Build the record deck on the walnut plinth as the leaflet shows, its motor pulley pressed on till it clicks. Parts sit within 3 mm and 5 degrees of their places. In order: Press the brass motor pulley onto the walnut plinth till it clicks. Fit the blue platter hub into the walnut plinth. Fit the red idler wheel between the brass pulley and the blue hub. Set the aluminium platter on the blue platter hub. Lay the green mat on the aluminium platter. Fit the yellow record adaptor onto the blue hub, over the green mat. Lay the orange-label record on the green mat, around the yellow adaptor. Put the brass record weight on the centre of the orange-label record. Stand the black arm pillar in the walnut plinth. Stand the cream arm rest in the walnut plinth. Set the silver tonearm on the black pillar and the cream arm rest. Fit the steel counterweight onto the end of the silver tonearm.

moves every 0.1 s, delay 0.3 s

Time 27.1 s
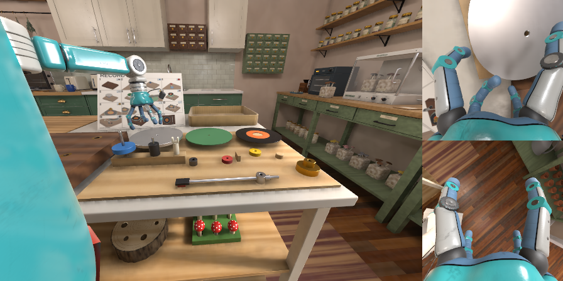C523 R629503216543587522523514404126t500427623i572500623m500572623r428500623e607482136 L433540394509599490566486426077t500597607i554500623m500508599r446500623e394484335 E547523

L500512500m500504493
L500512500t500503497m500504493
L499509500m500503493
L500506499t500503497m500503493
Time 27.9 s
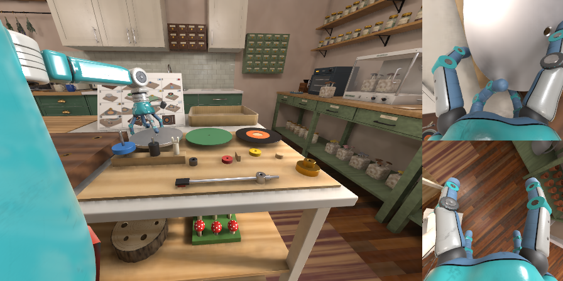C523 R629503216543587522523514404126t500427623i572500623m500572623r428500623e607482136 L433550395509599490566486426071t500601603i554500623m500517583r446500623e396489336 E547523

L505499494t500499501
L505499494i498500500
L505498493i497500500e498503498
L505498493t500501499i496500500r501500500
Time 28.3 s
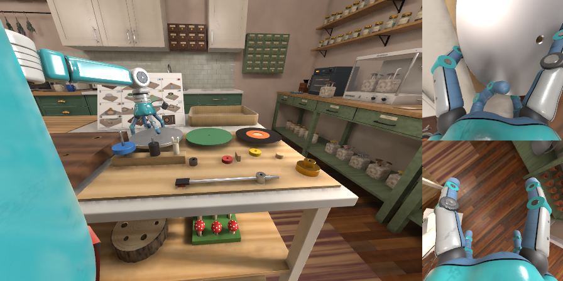C523 R629503216543587522523514404126t500427623i572500623m500572623r428500623e608482136 L435550392509599490566487426072t500602602i556500623m500517580r445500623e395488335 E547523

L506498493r502500500
L505498494
Li497500501r503500500
L500498500
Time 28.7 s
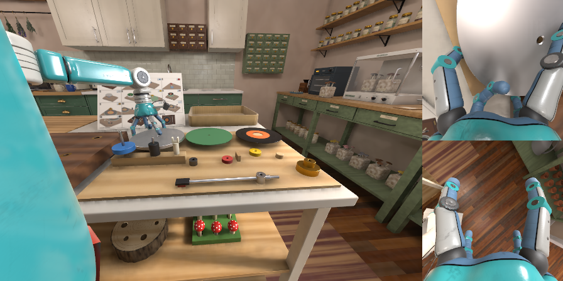C523 R629503216543587522523514404126t500427623i572500623m500572623r428500623e608482136 L437550389509599490566487426073t500603601i554500623m500517579r445500623e394489334 E547523

L499498501
Li501500500r500500501
Li504500499r499500500
Li505500498r498500500
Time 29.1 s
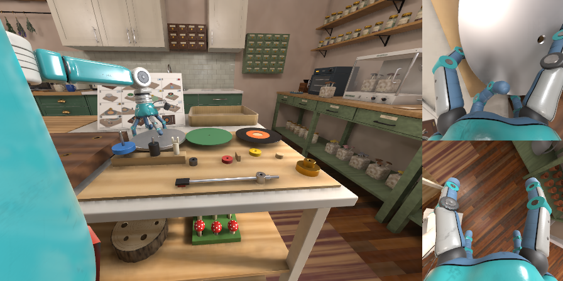C523 R629503216543587522523514404126t500427623i572500623m500572623r428500623e607482136 L438550389509599490566486426073t500603601i553500624m500517579r446500623e394489334 E547523

Li502500500r499500500
L501499499i499500500r501500500
L502499497r501500500
L503499496
L503499496
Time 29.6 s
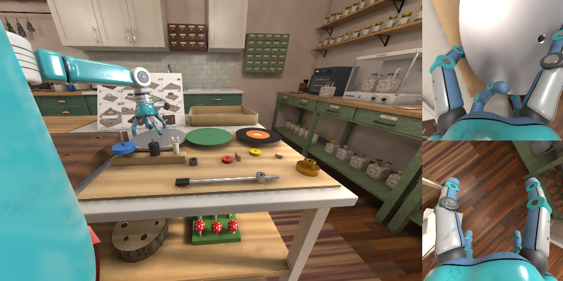C523 R629503216543587522523514404126t500427623i572500623m500572623r428500623e607482136 L438550389509599490566486426073t500603601i556500623m500517579r445500623e394489334 E547523

L503499496i498500501r502500500
L502499497
L500498499i497500501r503500499
L498498502r503500500
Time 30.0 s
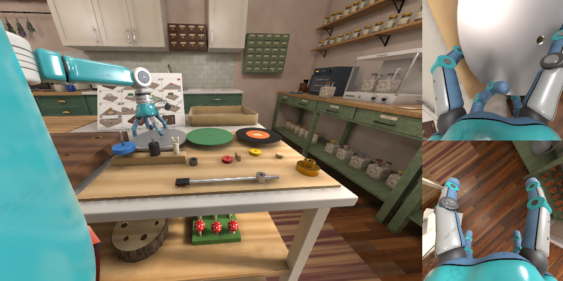C523 R629503216543587522523514404126t500427623i572500623m500572623r428500623e607482136 L439550387509599490566486426073t500603601i555500623m500517579r445500623e394489334 E547523

L497499503i497500500
L497499503i499500500r500500501
Li501500499r499500500
Lr498500500
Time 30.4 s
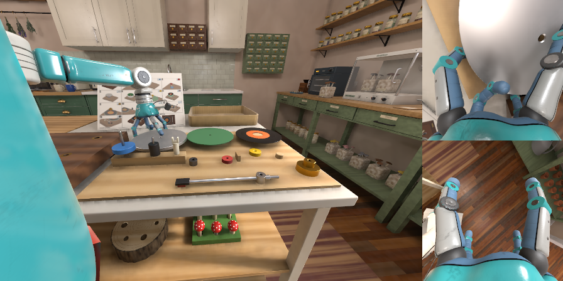C523 R629503216543587522523514404126t500427623i572500623m500572623r428500623e607482136 L439550388509599490565486426073t500603601i553500624m500517579r448500623e394489334 E547523

Li502500500
hold
Lt500498502i501500500
L499497501
L498494501
L498491501
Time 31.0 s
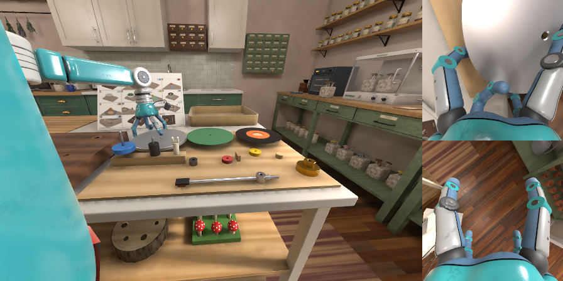C523 R629503216543587522523514404126t500427623i572500623m500572623r428500623e607482136 L438550388509599490566486426073t500603601i554500623m500517579r446500623e394489334 E547523

L498489501t500501499
L498485502
L499484502499500499500
L500488504496503497500
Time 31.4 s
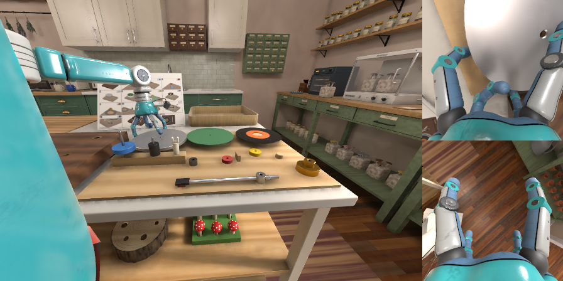C523 R629503216543587522523514404126t500427623i572500623m500572623r428500623e607482136 L438547389509599490566486426070t500600604i555500623m500517579r446500623e394487334 E547523

L500492507493505495500
L501494508491506493500
L501494508490507492500
L500494507491506492500
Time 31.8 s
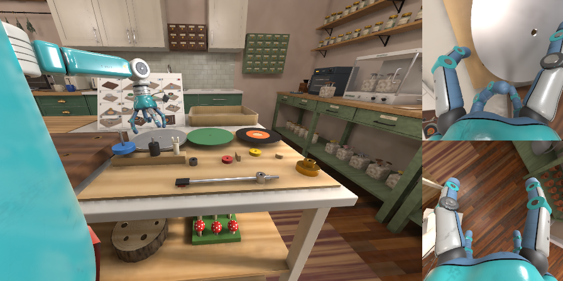C523 R629503216543587522523514404126t500427623i572500623m500572623r428500623e607482136 L438542390512598485563481425071t500601603i555500623m500517579r446500623e396487336 E547523

L500496505492505494500
L500497503494503496500
L500497503496502497500
hold
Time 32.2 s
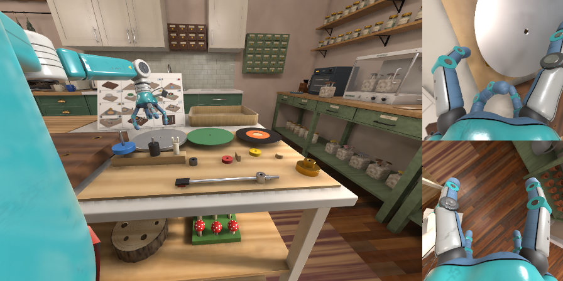C523 R629503216543587522523514404126t500427623i572500623m500572623r428500623e607482136 L438540393521593470553464424071t500601603i555500623m500517579r446500623e405490341 E547523

hold
L500499499500500500500
hold
Li490500500r509500500
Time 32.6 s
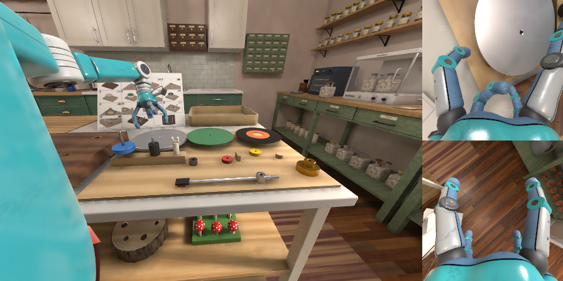C523 R629503216543587522523514404126t500427623i572500623m500572623r428500623e607482136 L438540394523591464550457424071t500601603i555500623m500517579r446500623e409490343 E547523

L499498500i482500501r517500501
hold
Li486500501r514500501
L500499500i486500500r514500500
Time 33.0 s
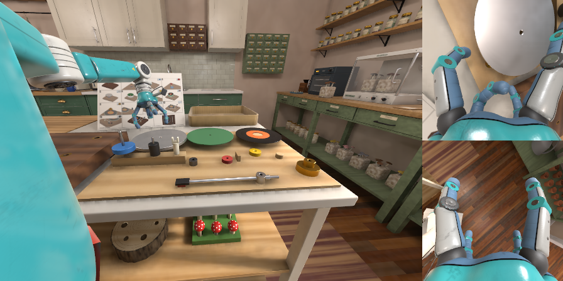C523 R629503216543587522523514404126t500427623i572500623m500572623r428500623e607482136 L438540394523590464550457424071t500601603i553500623m500517579r447500623e409490343 E547523

Li486500500r514500500
Li488500499r513500499
hold
hold
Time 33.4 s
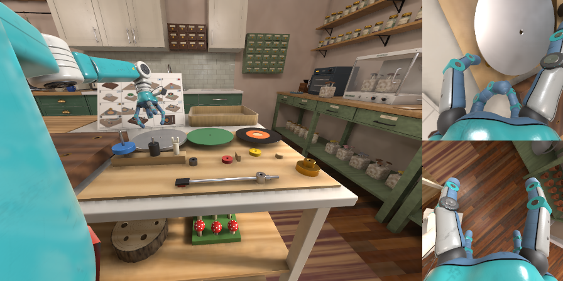C523 R629503216543587522523514404126t500427623i572500623m500572623r428500623e607482136 L438539394523590464550457424071t500601603i532500624m500517579r468500624e409490343 E547523

hold
L500504500500501500500t500502498
L500509501500502500500
L500513502500503500500
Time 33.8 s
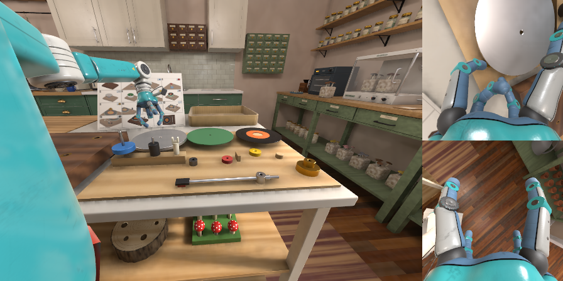C523 R629503216543587522523514404126t500427623i572500623m500572623r428500623e607482136 L438540394523591464550457424071t500601603i523500624m500517579r478500624e409490343 E547523

L501516502501503500500t500500501
L501516501
L500514500
L499510500t500500499
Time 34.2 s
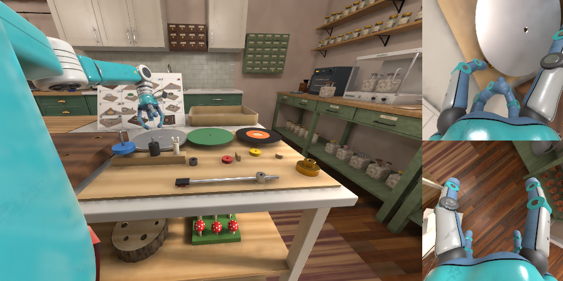C523 R629503216543587522523514404126t500427623i572500623m500572623r428500623e607482136 L438544395522590464547457423073t500603601i522500623m500517579r478500623e412493344 E547523

L500506499t500499501
L501502497
L502500494t500499500
L503500493t500499500i499500500r499500500
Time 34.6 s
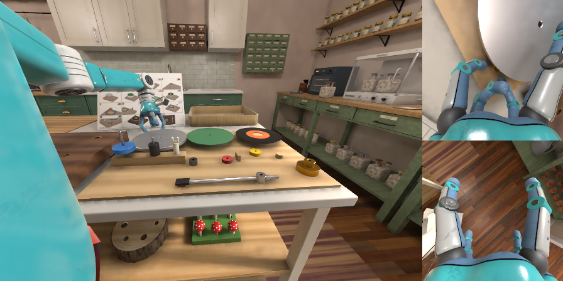C523 R629503216543587522523514404126t500427623i572500623m500572623r428500623e607482136 L439550395522591464547458422070t500600605i522500623m500517579r478500623e413495344 E547523

L503500494t500502498
L502500496t500503498r497500501
Lt500503497i501500500r496500501
Lt500503497i502500501
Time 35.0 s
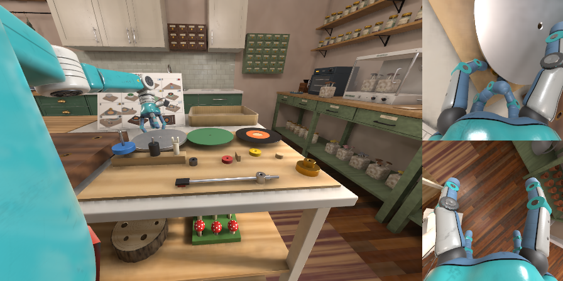C523 R629503216543587522523514404126t500427623i572500623m500572623r428500623e607482136 L440551393521591464547458422065t500595609i521500623m500517579r479500623e411495343 E547523

Li503500501r495500502
Lt500503497i496500500r504500500
Lt500503497
Li496500500r504500500
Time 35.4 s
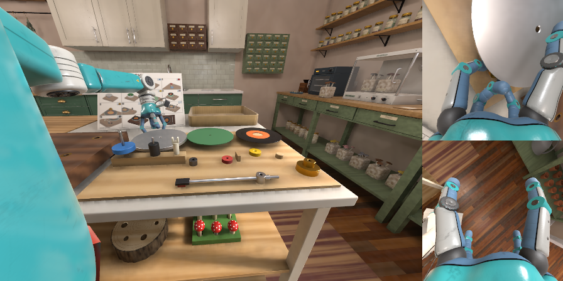C523 R629503216543587522523514404126t500427623i572500623m500572623r428500623e607482136 L440551393522591464547458422068t500598606i521500623m500517579r479500623e410495342 E547523

Lt500503497i499500501r501500501
Lt500501499i502500501r498500501
Li503500502r497500502
Lt500499501i504500502r496500502
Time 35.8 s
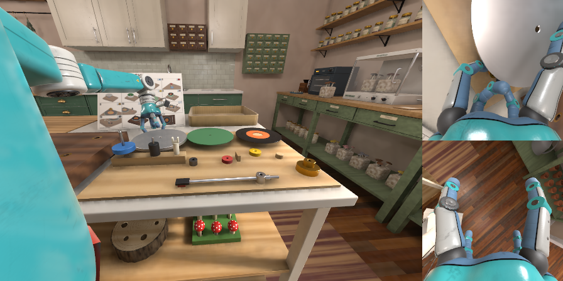C523 R629503216543587522523514404126t500427623i572500623m500572623r428500623e607482136 L440551393522591464547458422072t500602602i518500623m500517579r481500623e410495342 E547523

hold
hold
hold
L499500499
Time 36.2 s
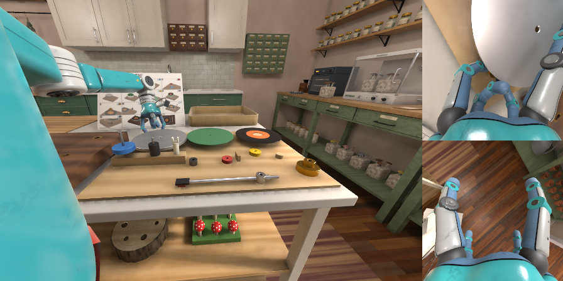C523 R629503216543587522523514404126t500427623i572500623m500572623r428500623e607482136 L440550393522591464547458422072t500603602i518500624m500517579r481500624e410495342 E547523

L499499499
hold
hold
Lt500501499r499500501
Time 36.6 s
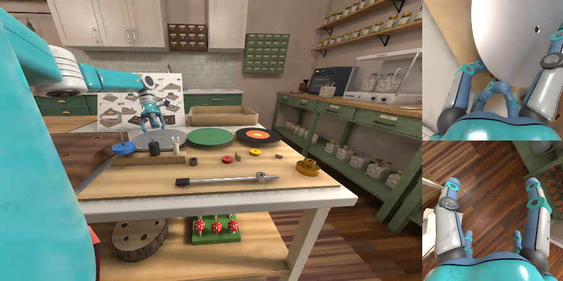C523 R629503216543587522523514404126t500427623i572500623m500572623r428500623e607482136 L440550393522591464547458422072t500602602i518500624m500517579r481500624e410495342 E547523

Lr501500501
Lr502500500
Li499500500
Li497500500r501500500
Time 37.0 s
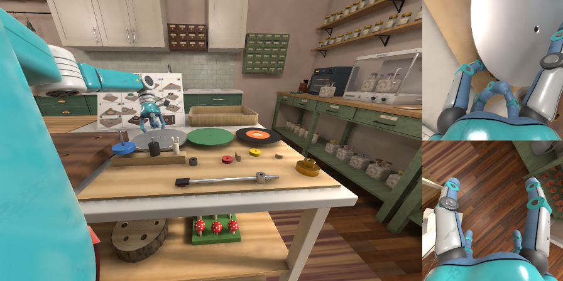C523 R629503216543587522523514404126t500427623i572500623m500572623r428500623e607482136 L440550392522591464547458422073t500603602i519500625m500517579r480500625e410495342 E547523

L501498500r501500500
L500497500
hold
hold
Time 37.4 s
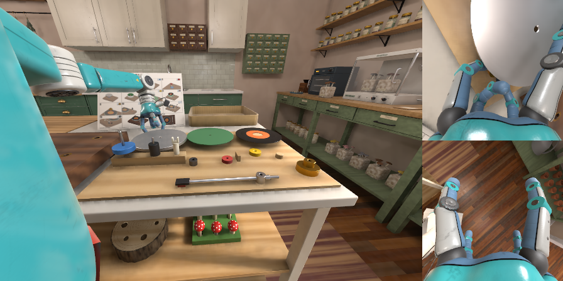C523 R629503216543587522523514404126t500427623i572500623m500572623r428500623e607482136 L440550392522591464547458422073t500603601i519500625m500517579r481500625e410495342 E547523

hold
hold
hold
hold
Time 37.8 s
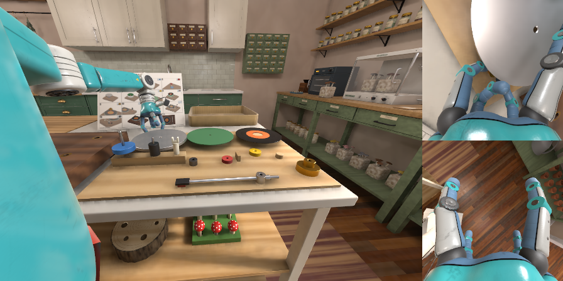C523 R629503216543587522523514404126t500427623i572500623m500572623r428500623e607482136 L440550392522591464547458422073t500603601i517500625m500517579r482500625e410495342 E547523

L499498499
hold
Li499500500
Li498500500
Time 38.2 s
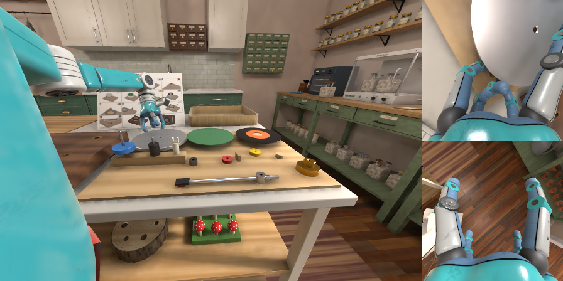C523 R629503216543587522523514404126t500427623i572500623m500572623r428500623e607482136 L440550393522591464547458422073t500603601i517500625m500517579r482500625e410495342 E547523

hold
Li504500499r505500499
Li497500498r509500496
Li491500496r509500496
Li491500496r509500496
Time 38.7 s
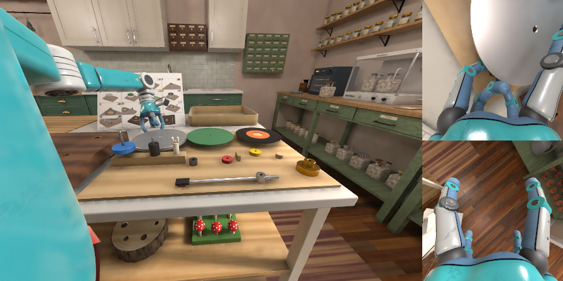C523 R629503216543587522523514404126t500427623i572500623m500572623r428500623e607482136 L440550392522591464547458422073t500603601i517500625m500517579r482500625e409495342 E547523

Li491500496r509500495
Li491500495
hold
hold
